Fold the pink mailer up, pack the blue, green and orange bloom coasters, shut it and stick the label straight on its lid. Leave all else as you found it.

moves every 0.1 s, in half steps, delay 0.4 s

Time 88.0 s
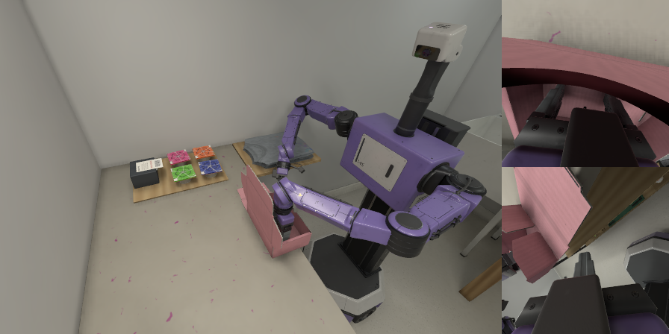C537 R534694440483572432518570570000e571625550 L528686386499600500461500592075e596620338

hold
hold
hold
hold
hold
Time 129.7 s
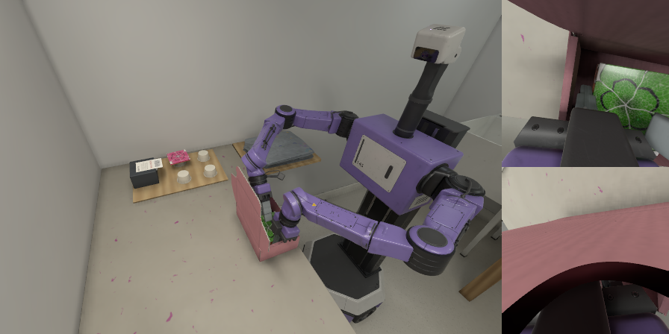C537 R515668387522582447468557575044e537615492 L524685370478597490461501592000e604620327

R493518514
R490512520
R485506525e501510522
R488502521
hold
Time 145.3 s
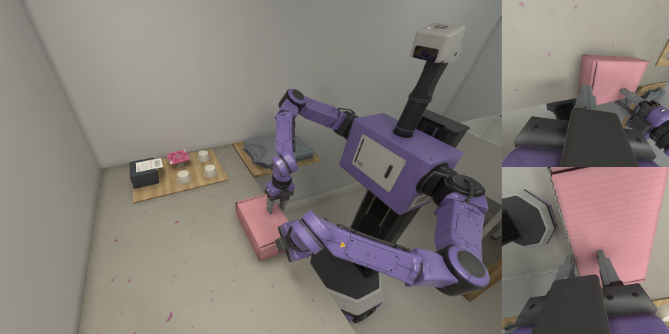C537 R525669399498600499409497460045e543593480 L524656351484589542471455584000e615623317

R497442508
hold
hold
hold
hold
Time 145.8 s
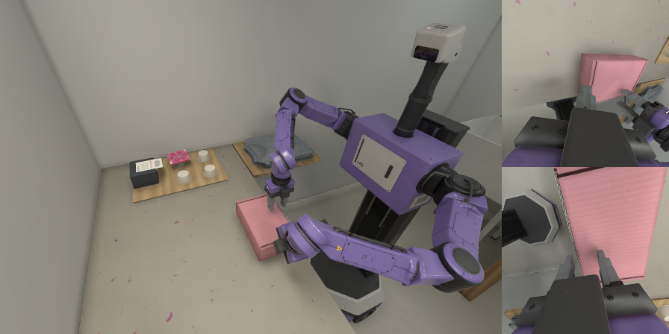C537 R526663400500600500408500460045e544590481 L524656350485589544471454584000e614623318

R501500502
hold
L503498501
L503498501
L503496501
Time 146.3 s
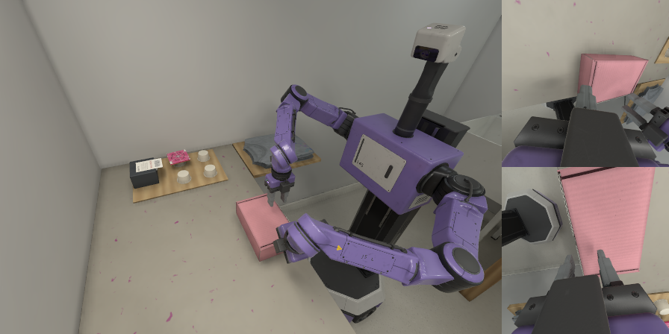C537 R526659401500600500408500460045e544589481 L524656351485589544471454584000e614623318

L503498501
hold
hold
hold
B502500500
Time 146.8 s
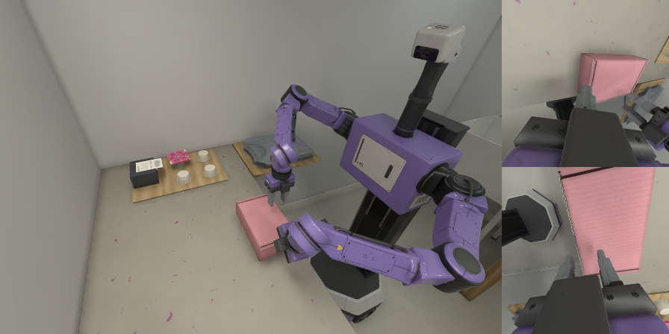C537 R526659401500600500408500460045e544588481 L524655351485589544471454584000e614623318

B512500500
B528500500
B543500500
B550500500
B548500500
B538500500
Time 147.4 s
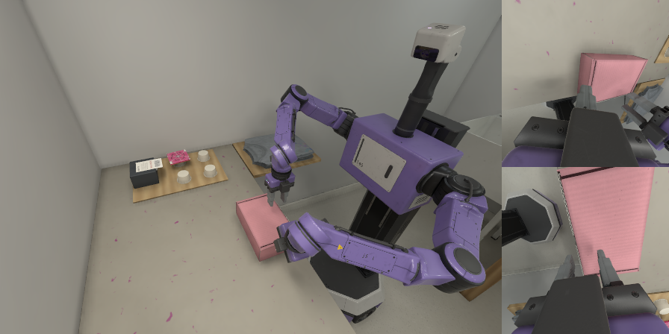C537 R525659401500600500408500460045e543588481 L524655350485589544471454584000e613623317

R508494503 B521500500
hold
hold
hold
hold
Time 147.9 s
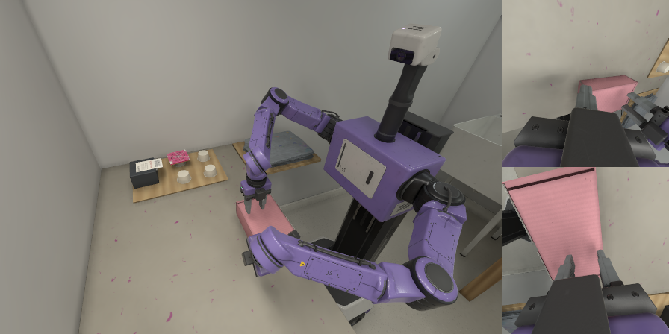C537 R503660391501600500408501460045e523589472 L502656341486589544470454584000e593623309

hold
hold
hold
R462488531496500511500
R421482562492500519500
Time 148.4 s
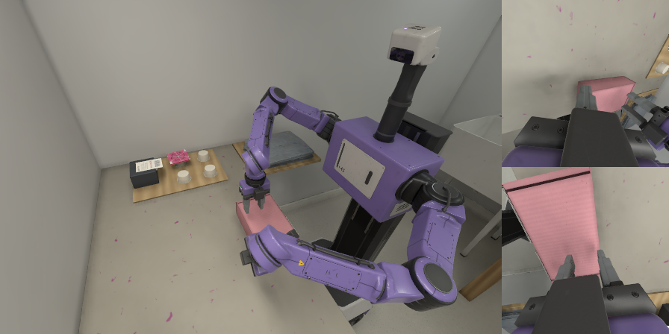C537 R503659391500600500408500460045e521588472 L502655341485589544471454584000e592623308

R385474590487500528500e499502600
R380472597486500531500e500510604
R380470597486500531500e505514599
R380470592489502532495e508518591
R380470592489502532500e512520585
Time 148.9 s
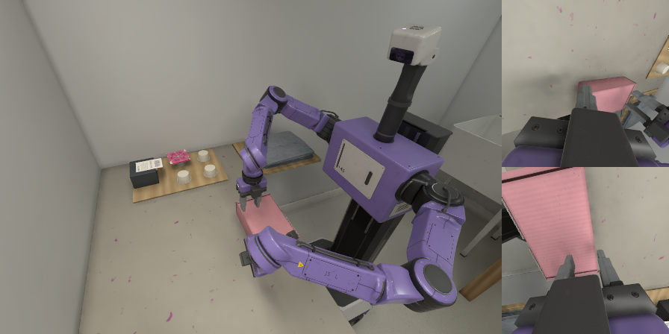C537 R498658395495600498409495460045e521588476 L502655341485589544471454584000e592623308

R378472593489502532500e512528581
R379472595488500530500e514532575
R380474597486500531500
R379478595486500531500
R379484595487502533500
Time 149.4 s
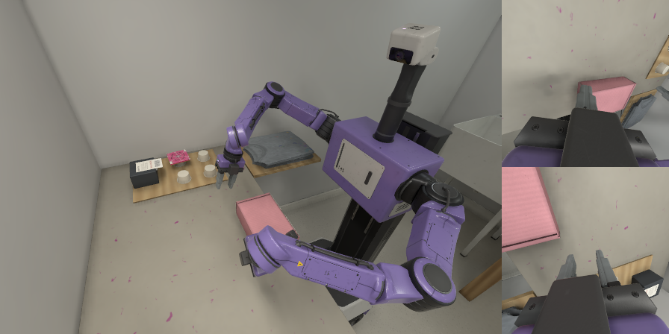C537 R472652415473596488412471462040e522591497 L501655341485589544471454584000e592623308

R378492593489502532500
R379498595487502533500e505542535
R377502596487500533500
R377506596487500533500
R377506596487500533500
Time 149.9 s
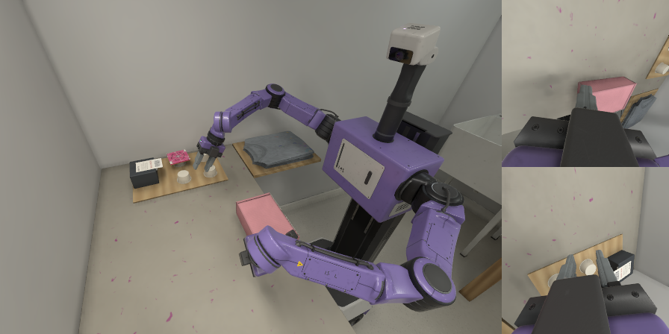C537 R446647435453586479421449466040e525598511 L501655341485589544471454584000e592623308

R377506596487502533500
R377506596485502534500
R383506590486502531500
R416504566491502522500
R456500534495502513500
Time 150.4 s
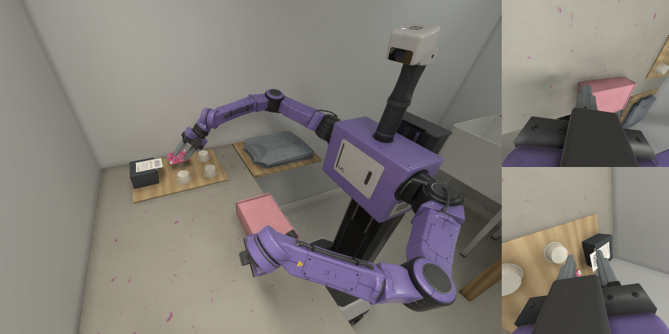C537 R420647455435571472435429472040e526606517 L501655341485589544471454584000e592623308

hold
hold
hold
R500528496495500513500
R500554491490498525500
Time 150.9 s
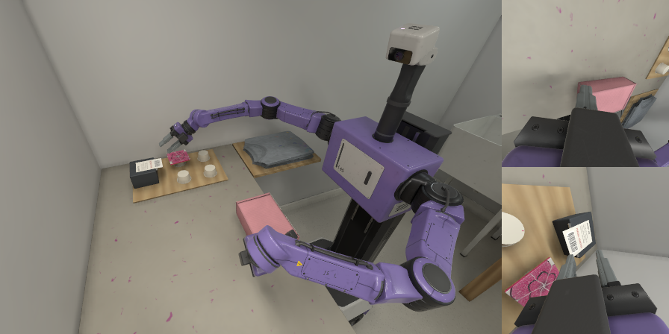C537 R399649472423556468449417479040e523613513 L501655341485589544470454584000e592623308

R497572488486498531500
R489562485487498528500
R474546483492500519500
R464532480496500511500
R460522481
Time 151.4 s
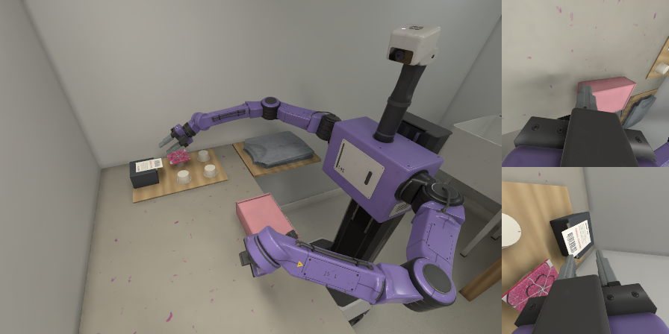C537 R399652471420549467455413481040e523614514 L501655341485589544471454584000e591623308

R467520487
R479514492
R492508497500500500460
hold
hold
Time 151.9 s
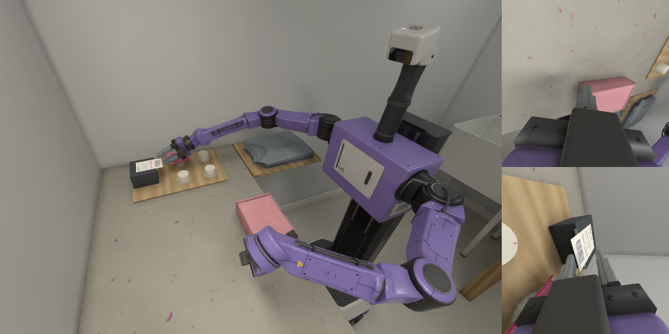C537 R394661468414536464467407486040e521625509 L501655341485589544471454584000e592623308

hold
R500494500
R500478500
R501460502
R506440504
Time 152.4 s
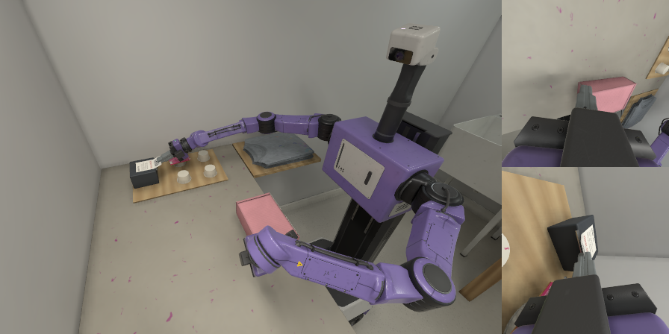C537 R392663467414536463467407486000e519629505 L501655341485589544471454584000e591623308

R519428507
R543424517
R568430527
R593446524e563442601
R606460510e571474599
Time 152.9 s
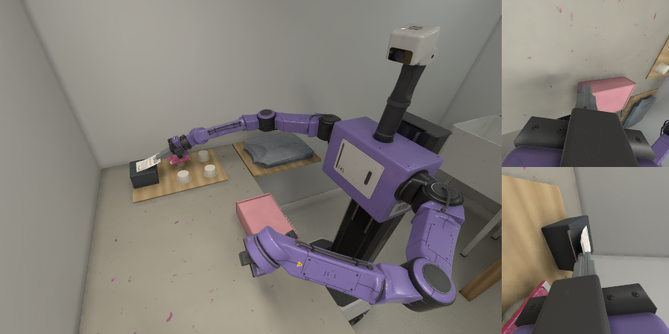C537 R392658467414536464467407486000e520625506 L501655341485589544471454584000e591623308

R612474474
R609484440
R607492412
R606496401
R607498399
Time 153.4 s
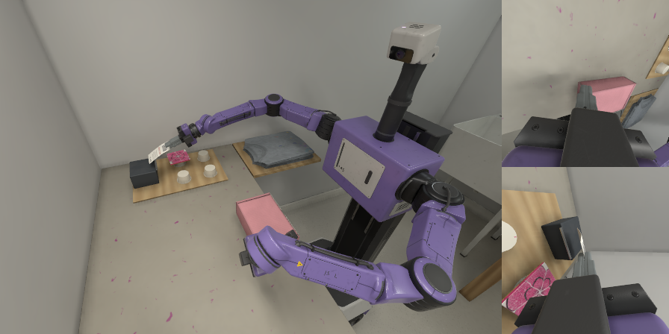C537 R406644471414536464467407486000e529612523 L501655341485589544471454584000e592622308

R607498399
R606500397
R605502395499500498500
R607502394
R609502398
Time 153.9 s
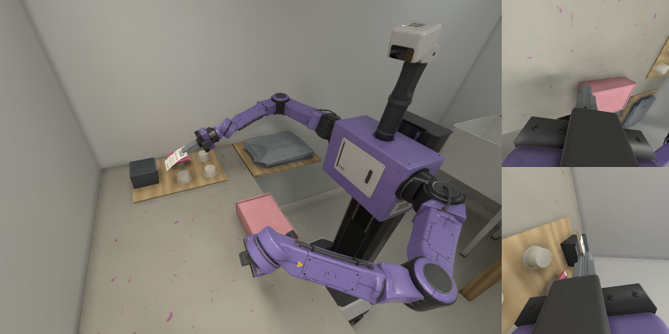C537 R429643455414536464467407486000e537615532 L501655341485589544470454584000e592622308

R611504403e467498463
R614506409e463500455
R616510414e460504448
R619510415502500499500e456500444
R621512419
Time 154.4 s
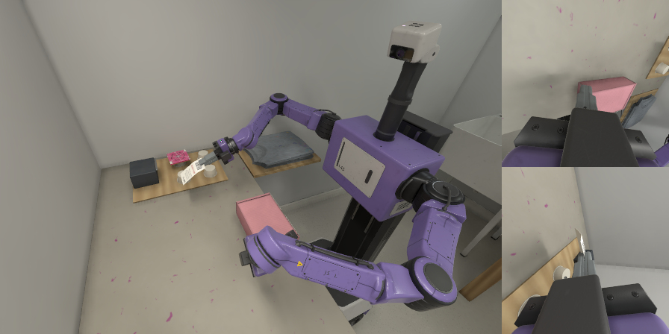C537 R451643433414536464466407486000e534614529 L501655341485589544471454584000e592622308

R622512420
R622514420
R620514421e451508392
R610514424e458512383
R595514429e467516387
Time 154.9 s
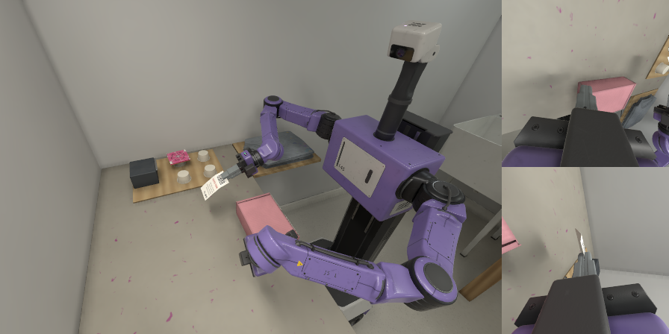C537 R476644415414537464466407486000e525614518 L501655341485589544471454584000e592622308

R573516435e475520397
R553518444
R530512461
R513508481
R503502496500498500500
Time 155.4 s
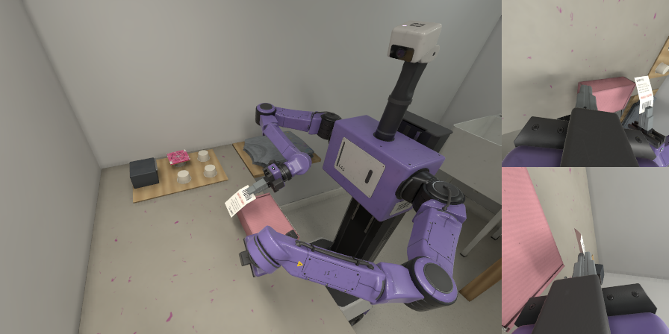C537 R500647398414537464466407486000e516615495 L501655341485589544471454584000e592622308

hold
hold
hold
hold
hold
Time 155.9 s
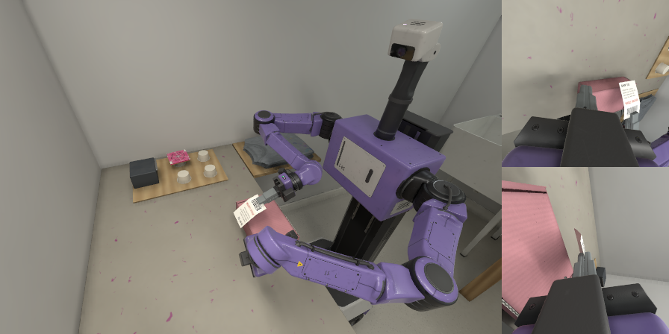C537 R507650391414537464466407485000e514618483 L501655341485589544471454584000e592622308

hold
R498498501
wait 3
B499500500
B491500500
B478500500
B468500500
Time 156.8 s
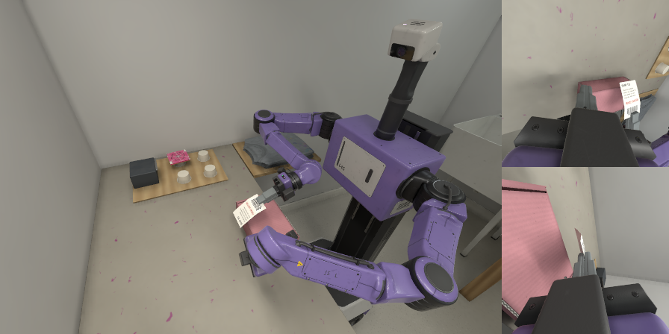C537 R507650391415537464466407485000e514618484 L501655341485589544471454584000e592622308

B471500500
B484500500
R495504498
hold
hold
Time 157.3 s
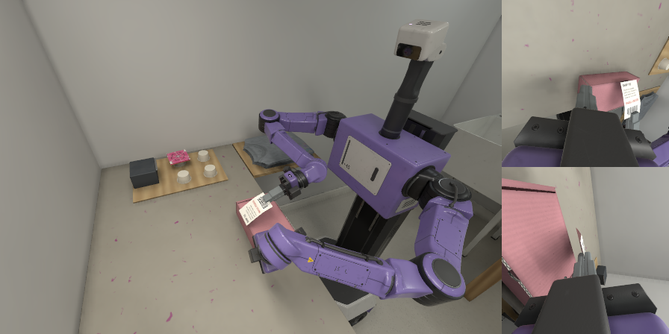C537 R515650395415537464466407485000e521618487 L510655344485589544471454584000e598622311

hold
hold
hold
hold
R505520502
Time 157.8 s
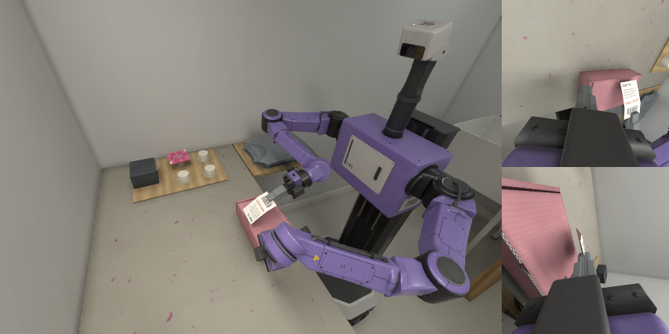C537 R517650395415538464466407485000e525618488 L511656345485589544470454584000e602622312

R517534508 L501498502
R525542510 L502498508
R522542509 L499502521497500499500
R519538507 L491512551495498498500
R517538508 L487518584492496497500e473500522
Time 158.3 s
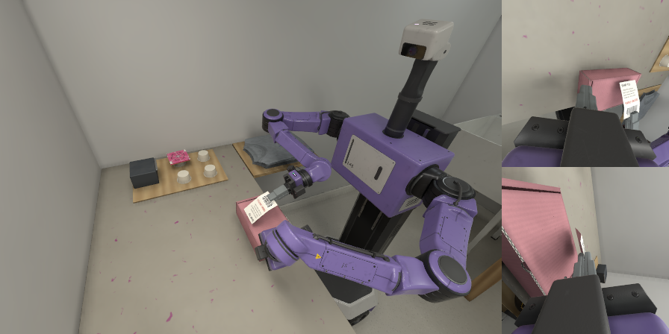C537 R518651396415537464466407485000e525618488 L511656345485589544470454584000e602622312

R515538508 L485522609492494497500e467506529
R512538507 L485522618492494497500e460506537
R509536505e502526495 L485524618492494497500e457500545
R505532502 L484524616489496496500e452492549
R503522501 L485524613489494496500e452494554
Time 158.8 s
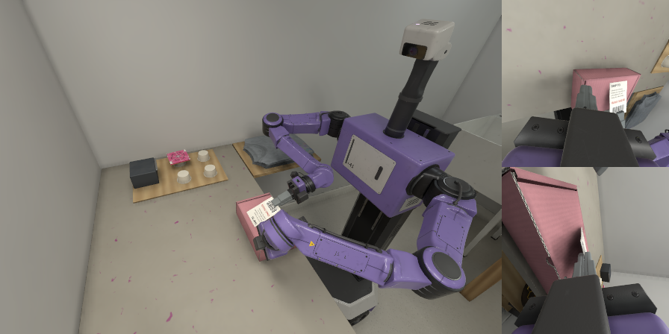C537 R522660397415537463466407485000e525622487 L510657355486590541469457585000e600621314

L485524609490494498500e455496554
L488526587493496499500e463502548
L492530563496498500500
L496532533
L498532514
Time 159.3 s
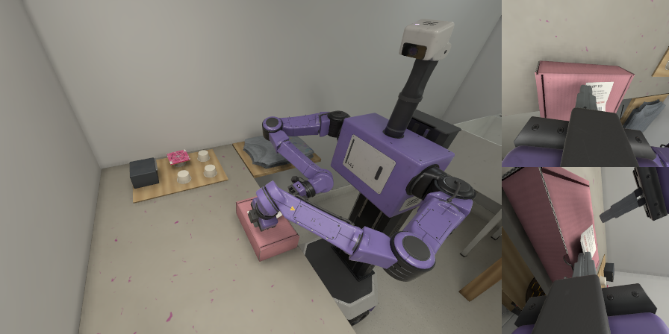C537 R524666398415537464466407485000e525627486 L507663379487593533464464586000e590621323

L499522503
R502500499500500500510 L500514500
hold
hold
hold
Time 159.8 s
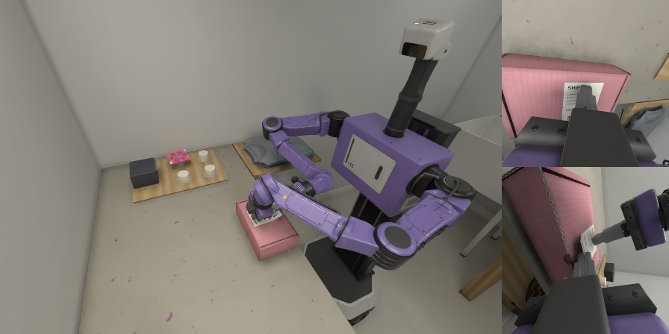C537 R524666398415537464466407485000e525627486 L505668390487594531463467587000e585622331

R504502503
R517498508
R526494518501500497500 L500510500
R511490537505500487500 L500498500
R478488557510502475504e504462578 L504486503
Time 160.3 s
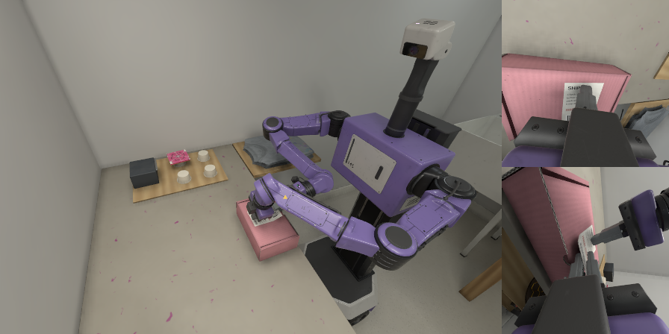C537 R524666398414537464466407485010e525627486 L505668390486594531463466587000e585622331

R436482575518502463500e514438628 L525480510
R408478586521500455500 L547480520
R393468586522498452500 L552494522e518498474
R385458579519498451511 L543510517e512510483
R379452572520496453500 L524524509
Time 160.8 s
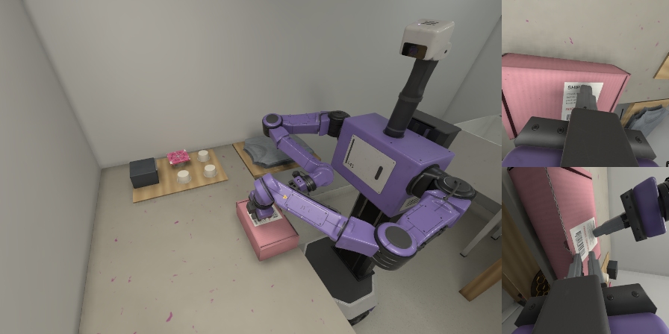C537 R525665405418545465458411482014e525625491 L506667390487594531463466587000e585622331

R378450569518496454512e533476555 L510530502
R384450564518496458500 L503516501
R399456559515496462513 L503498501
R432470539510496475500 L514488507499500498500
L528480513
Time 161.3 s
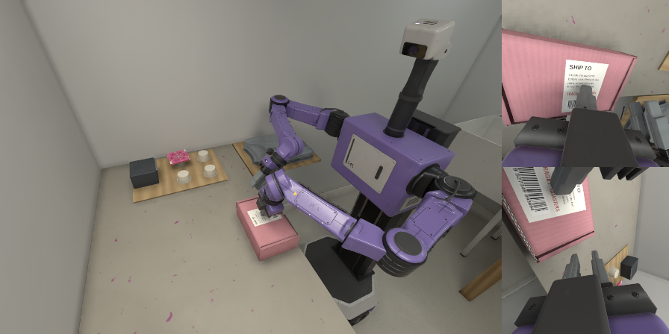C537 R501658422439575474431434469036e534613519 L514668394486594531463466586000e588622326

R493496503503500496500 L544482519
R503498501 L552494522e514494482
L541514516e510512489
L521526508e505518496
L505526502
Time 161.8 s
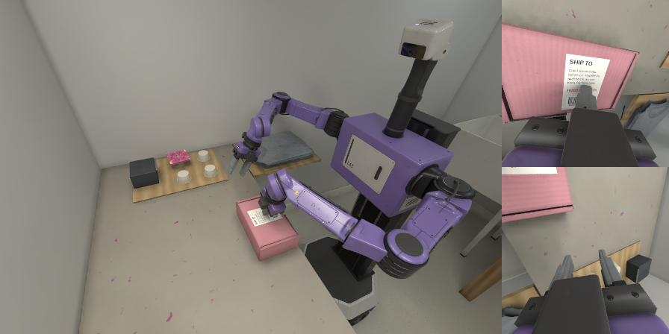C537 R485651431457588479420453463050e536609522 L517667395487594530462467587000e589621325

L500518500
hold
hold
hold
hold
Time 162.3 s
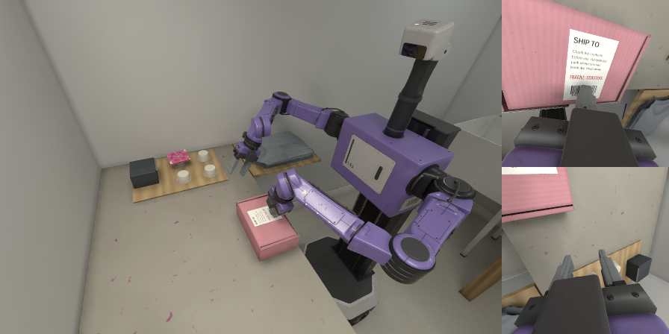C537 R485650432457588480420453463050e536609521 L523669397486594531463467586000e591622323

hold
R497502499
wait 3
L505486491
L509462476
L515444448502500499500e532478465
L521438424504500500510e549480450
L526444401505500502508e565486441
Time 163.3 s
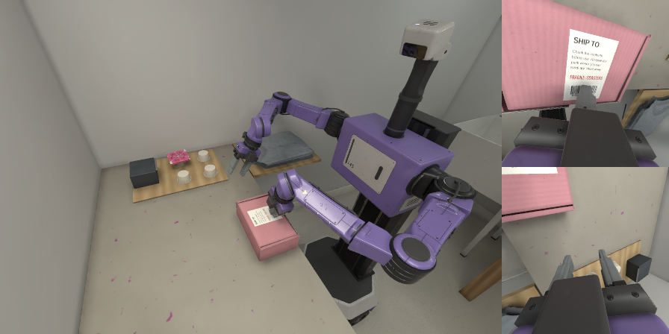C537 R485651432457588480420453463050e536609521 L523669397486594531463466586000e591622323

L527448388505500502509e573486439
L526450382508500503500e577492444
L528452381507500501532e577494448
L529452380507500501500e576496455
L528454385505502502500
